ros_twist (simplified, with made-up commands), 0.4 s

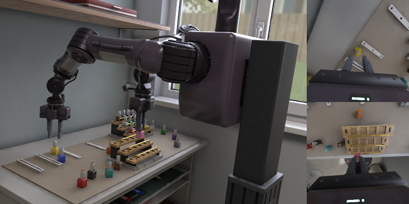R 349 48 166, 0 0 -100, 19 -98 0, 13. L 635 251 90, 0 0 -100, -78 -63 0, 29. Base. Camera -401 857 470, 64 -75 -18, -74 -66 9

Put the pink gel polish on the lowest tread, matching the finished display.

right_twist: {linear: {x: -0.003, y: 0.027, z: -0.124}, angular: {x: 0.00, y: -0.01, z: -0.11}}
right_gripper: {position: 0.009}
left_twist: {linear: {x: 0.000, y: -0.001, z: 0.000}, angular: {x: 0.00, y: 0.00, z: 0.00}}
left_gripper: {position: 0.029}
cmd_vel: {linear: {x: 0.000, y: 0.000}, angular: {z: 0.000}}
